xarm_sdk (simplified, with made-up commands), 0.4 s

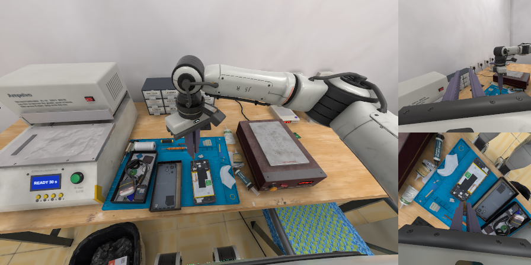R 425 -9 108, 0 0 -100, -53 85 0, 9. L 377 345 354, 73 -68 1, -68 -73 0, 24. Base. Head -5 46. Camera 150 -7 480, 69 -6 -72, -9 -100 0
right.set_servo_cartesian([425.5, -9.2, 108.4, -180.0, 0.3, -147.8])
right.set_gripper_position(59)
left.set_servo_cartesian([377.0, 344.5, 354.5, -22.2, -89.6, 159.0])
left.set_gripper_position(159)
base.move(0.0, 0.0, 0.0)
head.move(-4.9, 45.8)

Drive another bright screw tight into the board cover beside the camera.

right.set_servo_cartesian([425.5, -9.7, 105.4, -180.0, 0.3, -147.1])
right.set_gripper_position(0)
left.set_servo_cartesian([376.9, 344.6, 354.4, -24.0, -89.7, 160.9])
